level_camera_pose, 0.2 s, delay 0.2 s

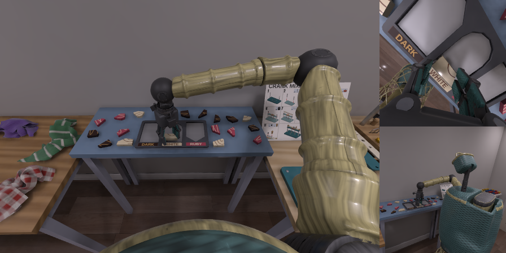R -92 515 477, 0 100 0, 83 0 56, 55. Head -16 44. Camera 565, 0 69 72, 100 0 0
R477629369500600500583500556055 E500500

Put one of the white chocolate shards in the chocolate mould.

R477629369500600500583500556052
